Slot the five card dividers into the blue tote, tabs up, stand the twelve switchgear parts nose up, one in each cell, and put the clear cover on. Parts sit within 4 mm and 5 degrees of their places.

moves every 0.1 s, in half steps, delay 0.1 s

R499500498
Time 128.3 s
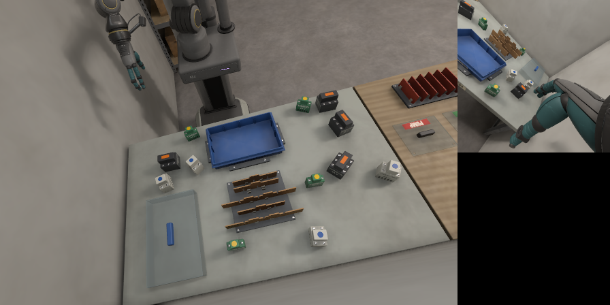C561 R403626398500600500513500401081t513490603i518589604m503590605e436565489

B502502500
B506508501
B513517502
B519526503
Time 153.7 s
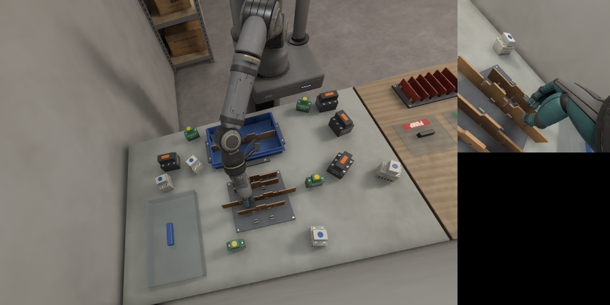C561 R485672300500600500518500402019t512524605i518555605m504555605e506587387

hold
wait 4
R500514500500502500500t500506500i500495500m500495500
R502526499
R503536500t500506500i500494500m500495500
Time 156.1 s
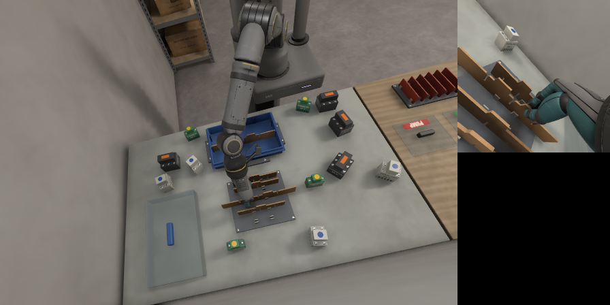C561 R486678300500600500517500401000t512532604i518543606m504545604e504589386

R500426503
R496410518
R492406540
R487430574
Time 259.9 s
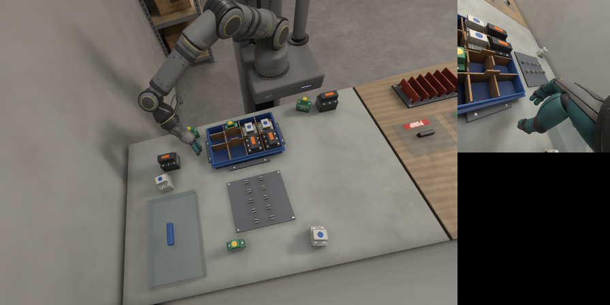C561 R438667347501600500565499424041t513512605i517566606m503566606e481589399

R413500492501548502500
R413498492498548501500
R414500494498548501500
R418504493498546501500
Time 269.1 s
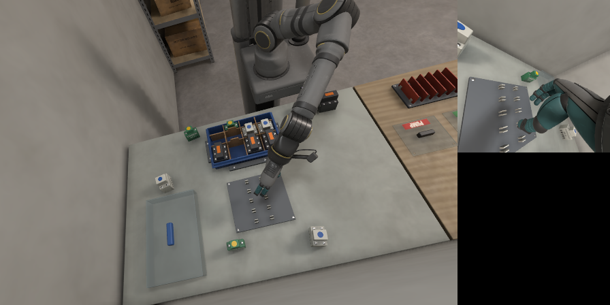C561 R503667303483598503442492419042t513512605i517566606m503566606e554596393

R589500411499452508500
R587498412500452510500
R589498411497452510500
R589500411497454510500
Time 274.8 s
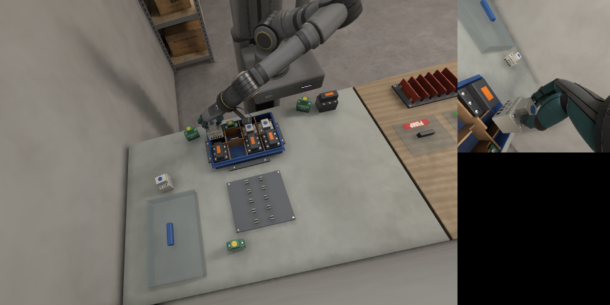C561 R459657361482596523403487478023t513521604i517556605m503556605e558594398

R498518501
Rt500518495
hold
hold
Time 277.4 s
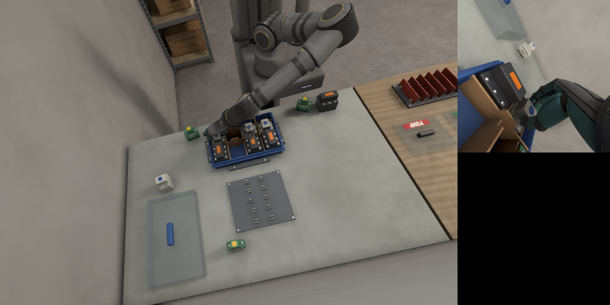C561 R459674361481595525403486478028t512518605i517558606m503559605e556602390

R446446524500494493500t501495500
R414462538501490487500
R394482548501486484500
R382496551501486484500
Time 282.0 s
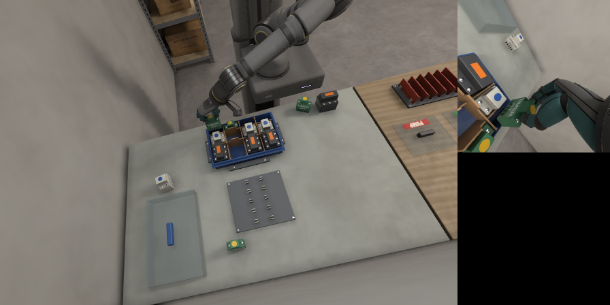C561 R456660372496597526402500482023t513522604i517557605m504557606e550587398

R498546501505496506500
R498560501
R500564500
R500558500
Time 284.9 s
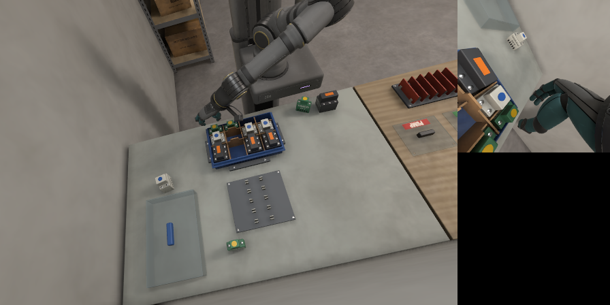C561 R454665371492596528402497480041t512513605i517566606m504566605e549589396

B500455500
B500446499
B500439499
B500435500
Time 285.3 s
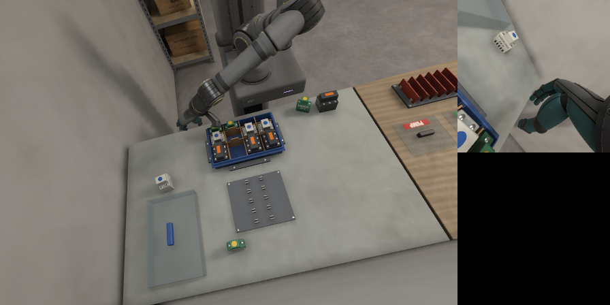C561 R434665368492596528402497481041t512513605i517566606m504566605e532589392

B500432500
B500432500
B500434499
B500438499
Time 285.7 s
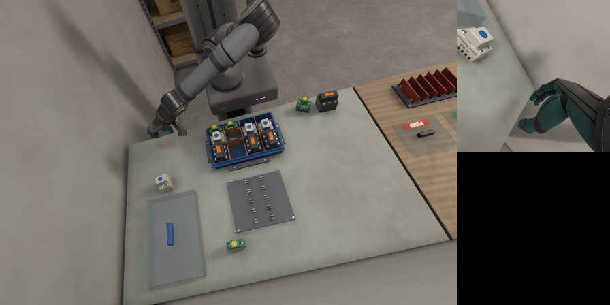C561 R406665363492596528402497481041t512513605i517566606m504566605e505589387

B500445500
B500453500
B500464500
B500475500
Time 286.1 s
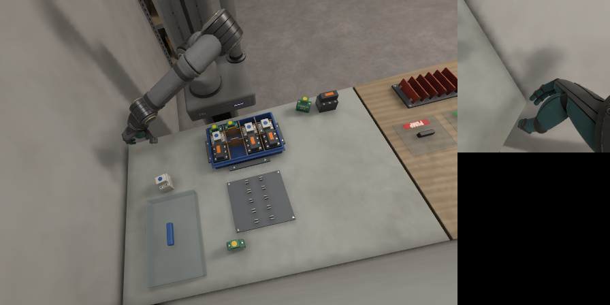C561 R384666359492596528402498481041t512513605i517566606m504566605e481589383

B500487500
hold
hold
hold
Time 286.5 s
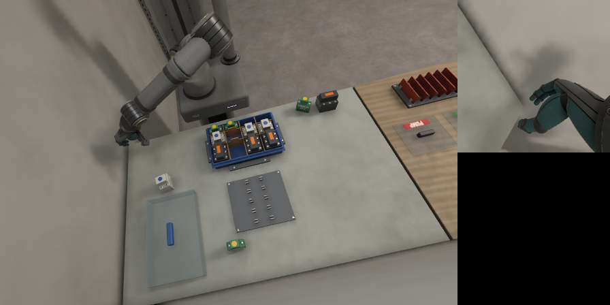C561 R380665358492596528402498481041t512513605i517566606m504566605e474589382

hold
hold
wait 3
R514500485497500500500
R531500468492500499500
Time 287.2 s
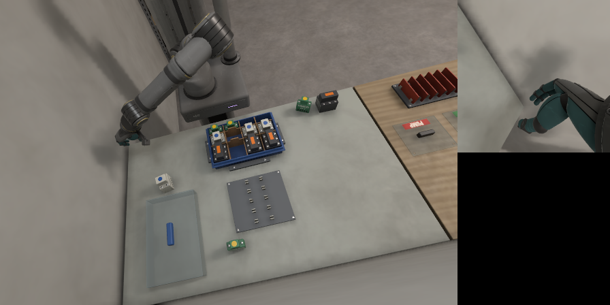C561 R380665358492596528402497481041t512513605i517566606m504566605e475589382

R558500443486500498500
R575498426482500496500
R587498412478500494500
R592500409476500495500
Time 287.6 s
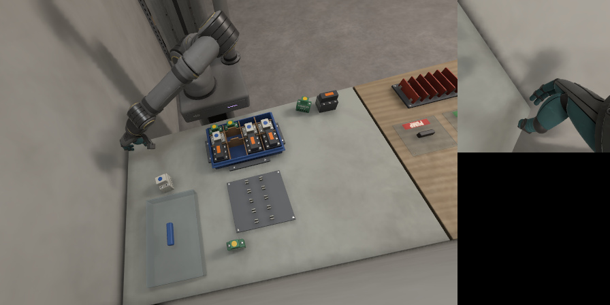C561 R388665350493597521402497481041t512513605i517566606m504566605e479591384

R592500406475500493500
R593500407475500493500
R593500407475500493500
R593500407476500495500
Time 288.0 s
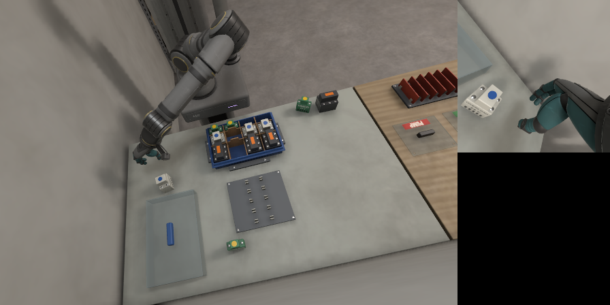C561 R403665334496600508402498481041t512513605i517566606m504566605e485594388

R593500407476498495500
R593500407476498495500
R593500407475498493500
R592502406475500493500
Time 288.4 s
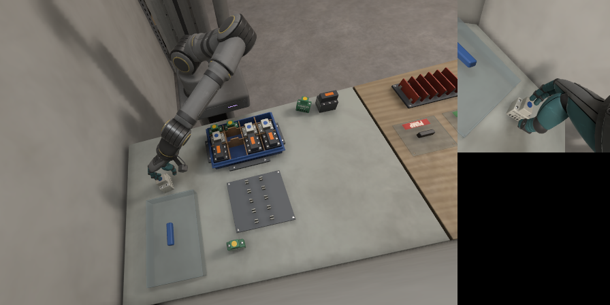C561 R420665318499600494402498481041t512513605i517566606m504566605e490599390

R592500406475500493500
R592502406476500495500e513542488
R592500409476500495500e511546485
R592502409476500495500e507548480
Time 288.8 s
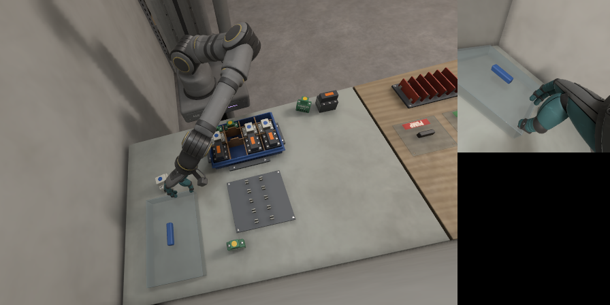C561 R436666302502598480402499482041t512513605i517566606m504566605e492605389

R592502409475500493500e502548476
R593502407475498493500e497548472
R593502407475498493500
R593502407476498495500
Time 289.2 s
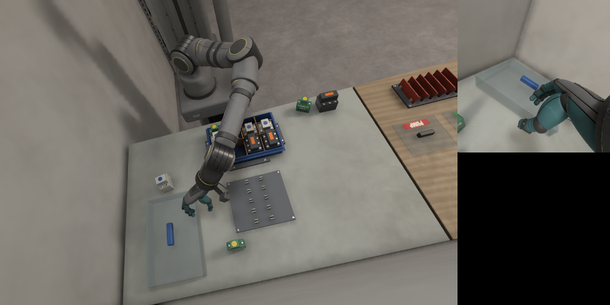C561 R452666286505594467402499482041t512513605i517566606m504566605e493613385

R589504411476500495500
R580508417479500495500
R560522436484498495500
R539534459488498497500
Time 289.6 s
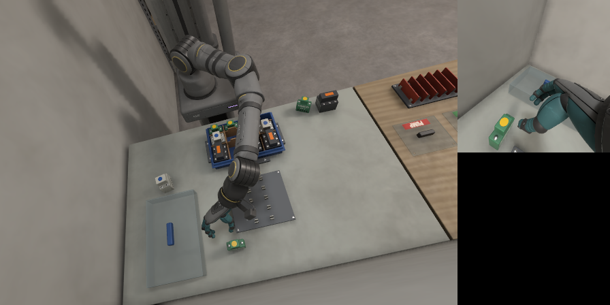C561 R467666271508589455402499482041t512513605i517566606m504566605e489621377

R519530479
hold
hold
R497500500
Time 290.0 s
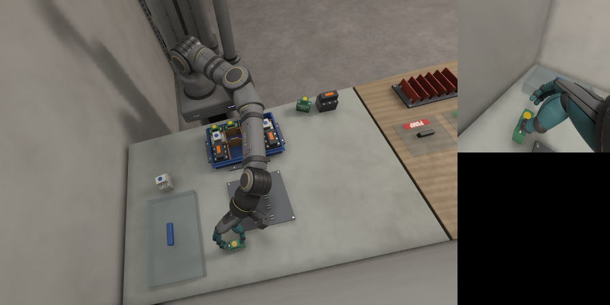C561 R473671266509587451402500481041t512513605i517566606m504566605e486626374

hold
hold
R498512501500502500500t500506500i500494500m500495500
R500526503
R500536503t500506500i501494500m500495500
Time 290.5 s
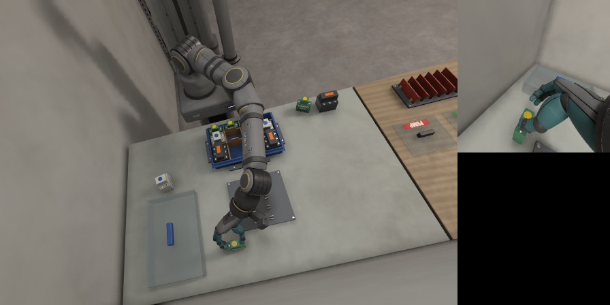C561 R473672266509587451402500482036t513515605i517563606m504564605e486627374

R500534500t500505500i501493500m500495500
R500524500t500504500i500493500m500495500
Rt500504500i500493500m500495500
Rt500499500i500499499m500495500
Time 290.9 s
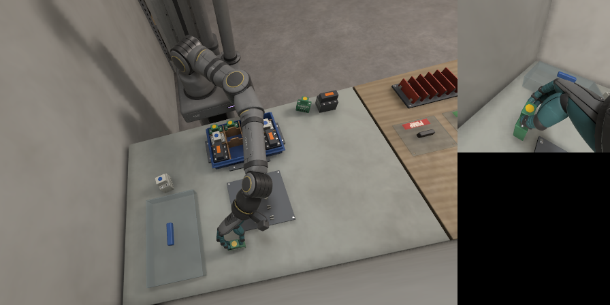C561 R473677266509587451402500482026t513519605i518557606m504558605e486629373

Rt500505499i500495499m500499500
Rt501513497i499490497m500498499
R497500500t502521494i499486496m500496498
Rt502521494
R497496500i499486495m500494498
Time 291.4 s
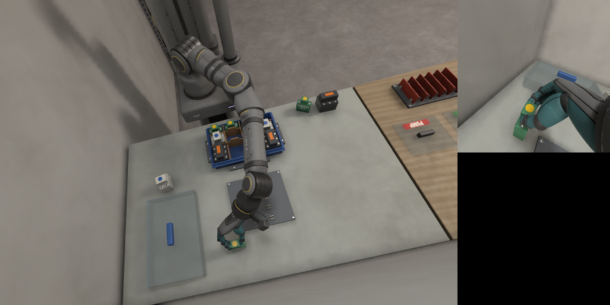C561 R473678266509587451402500482023t513520604i518556606m504556605e486630374

R497482500
R497460500
R498426501t502521494m500495498
R502400506500496500500
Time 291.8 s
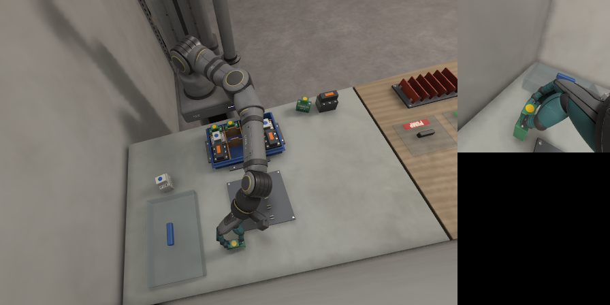C561 R473674266509587451402500482023t513520605i517555605m504556605e486628374

R505394521499484498500e528436539
R508406539500470500500e542428561
R509436553500458500500e546424577
R511464559500454500500
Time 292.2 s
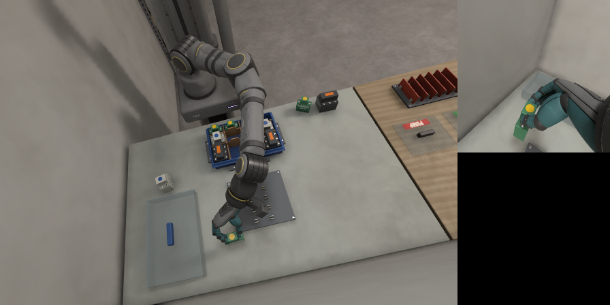C561 R474658269514586452404500472023t512520605i517555605m503556605e490619379

R510486562500452500500
R510496562500452500500
R510500562501452502500
R512502561503452500500
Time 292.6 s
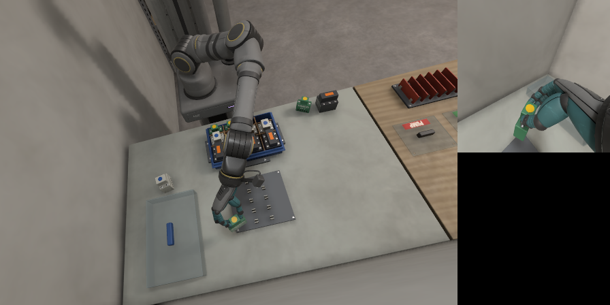C561 R477655280527586457416500446023t512520605i517555605m503556605e494604392

R512500561503452500500
R512500561503452500500
R514500559500452500500
R514500559500452500500
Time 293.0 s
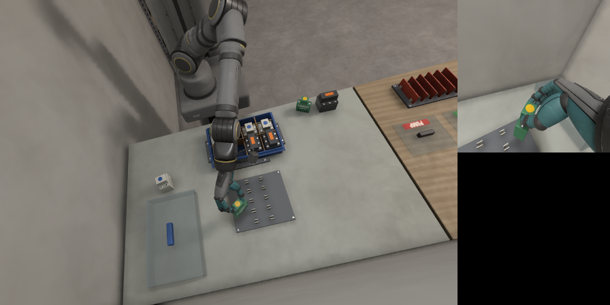C561 R479655290538587467434500425023t512520605i517555605m503556605e485587398

R514500559500450500500
R514496557502450499500
R514492549500456500500
R511490542500462500500
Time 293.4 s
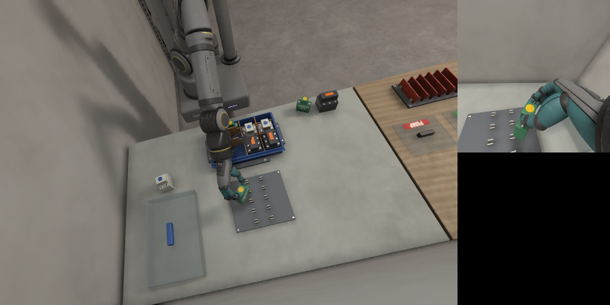C561 R482656301545587479457501410023t512520605i517555605m503556605e463572399

R510492537500468500500
R511496536500468500500
R511496536500468500500
R511496536500468497500
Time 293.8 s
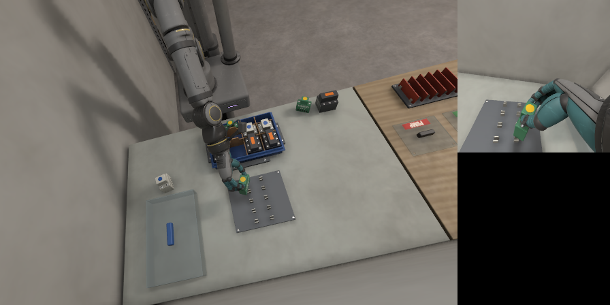C561 R484655308548587488475500403023t512520605i517555605m503556605e448568399

R512496541500464497500
R514494547500460497500
R516494553500454497500
R517494557500452497500
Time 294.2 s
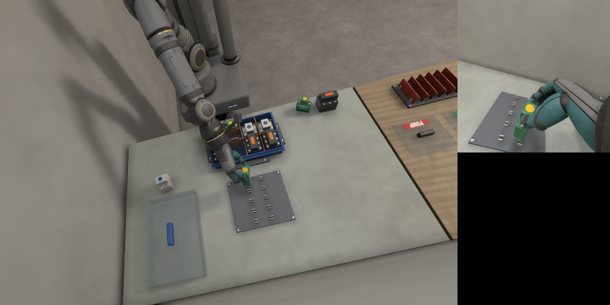C561 R486655315549587498496500400023t512520605i517555605m503556605e435568399

R517494557500450497500
R517494557500450500500
R517496557500450500500
R517498557500452500500
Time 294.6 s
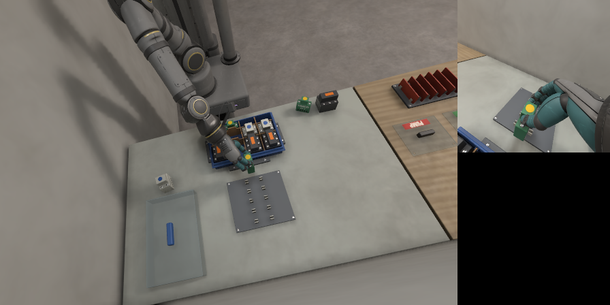C561 R489654326548587512525500403023t512520605i517555605m503556605e425570400

R517498557502452499500t501520494i500486496
R517498557502452499500
R518498559502450499500
R518498559502450499500
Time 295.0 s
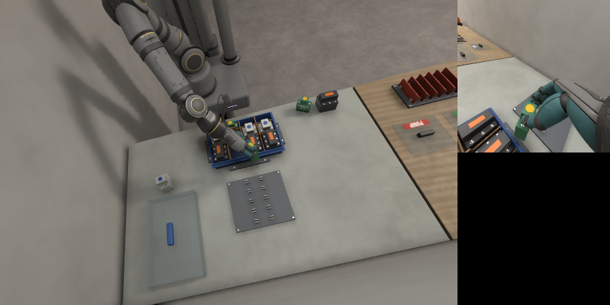C561 R492654336543587525551500414023t511521604i518555606m503557605e421571400

R518498559500450500500
R518498559500452500500
R518498559500452500500
R518498559502452499500
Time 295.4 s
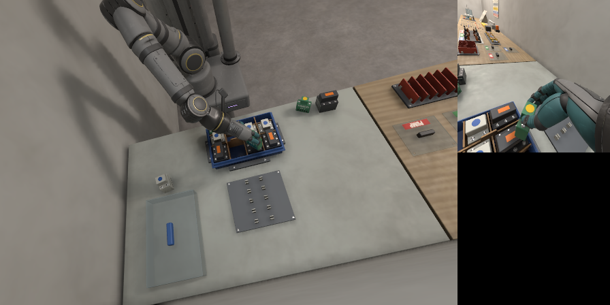C561 R495654346534587536573500432023t511521604i518555606m503557605e419572399

R520498557502452499500
R520498557502452499500t504520494m500494498
R519498560500450500500
R519498560500450500500
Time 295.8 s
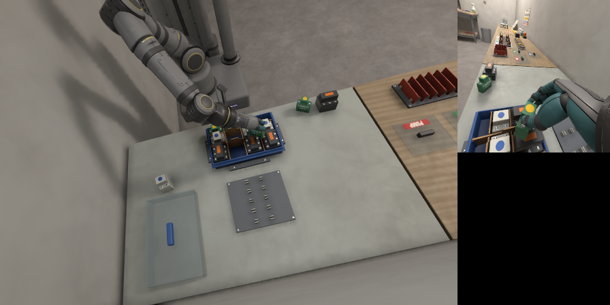C561 R497654357523587545589500455023t512521604i518555606m503557605e418574396

R519498560500452500500
R518498559500452500500
R519498560501452502500
R519498560501452502500
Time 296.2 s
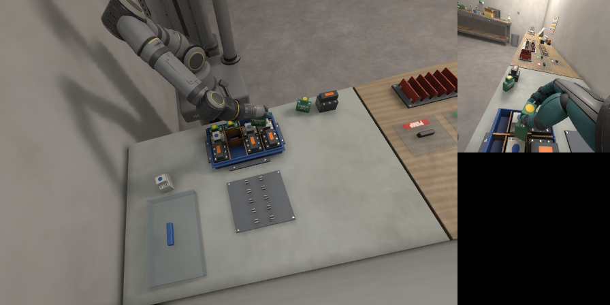C561 R500654367509587549598500482023t512521604i518555606m503557605e419575393

R521502559500452500500
R518508559502452499500
R515520548502462499500
R510536530500476500500
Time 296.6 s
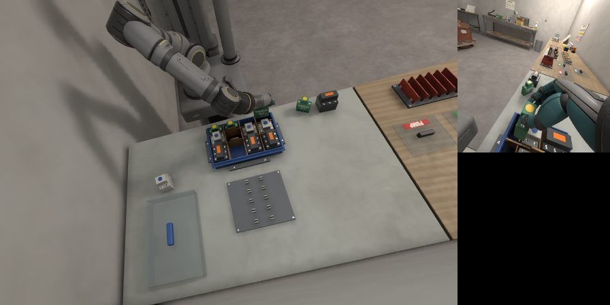C561 R503655378495587550600500510023t512521604i518555606m503557605e422577388

R505538514500488500500
hold
R498510501
hold
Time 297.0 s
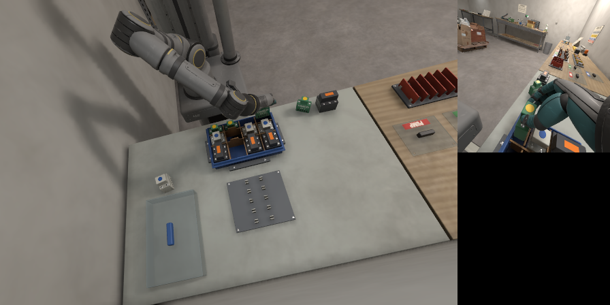C561 R504660380491586549598500518023t512521604i518555606m503557605e424580382

hold
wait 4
R503504498502502499500
R506512498503506498500
R506532498
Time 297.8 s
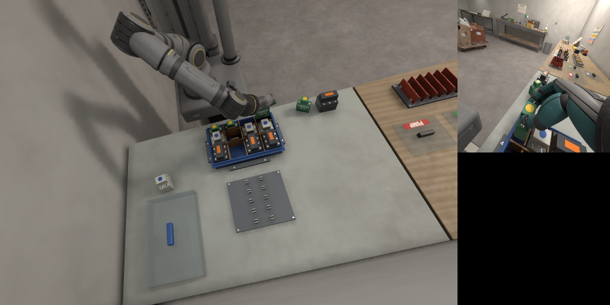C561 R504661380491586550599500517023t512521604i518555606m503557605e424580382

R503550500
R500564500
R500566500
R499558498
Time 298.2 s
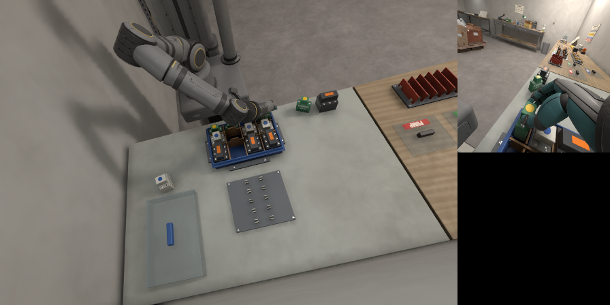C561 R505669380493586551599499515023t512521604i518555606m503557605e425584378

R497546500500500500500
R499528498
hold
R499502498
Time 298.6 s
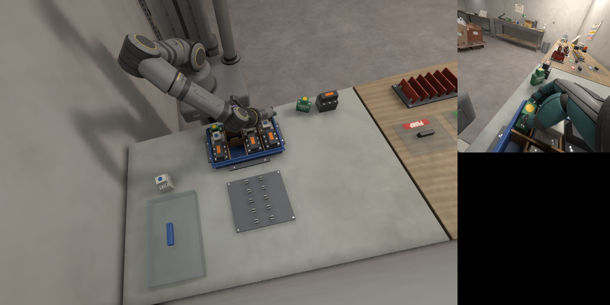C561 R505676380493586551599499515023t512521604i518555606m503557605e426589373

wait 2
Rt501510498i500493498m500497499
Rt500499500i500499500m500499500
R500496500i500501500m500501500
R500492500t500499500i500502500m500502500
R500474500t500499500i500502500m500503500
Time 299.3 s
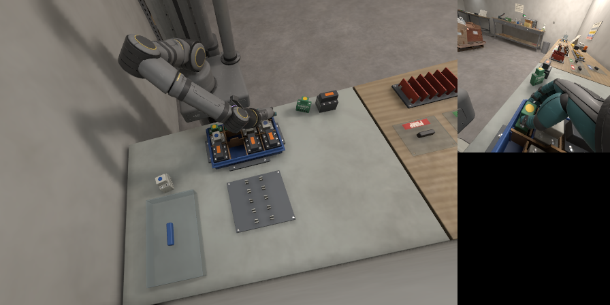C561 R505676380493586551599499515026t512518605i518556606m503557605e426589373

R503454500500502500500t500498500i500503500m500503500
R527442507500510500500t500492500i500509500m500508500
R559446519500522500500t500494500i500508499m500506500
R590462529500534500500t500496500
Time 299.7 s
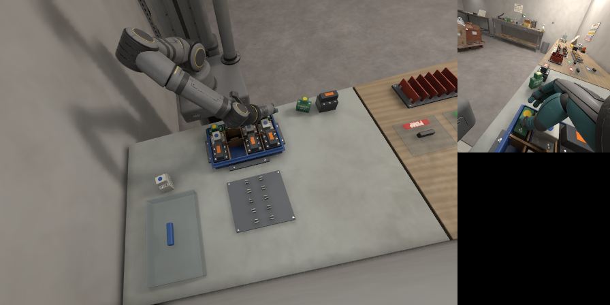C561 R506670381494586551599499513032t512516605i518561606m503561605e425585376

R610480536500542500500
R620492539498548501500m500501500
R624498541498548501500
R621500541497548500500
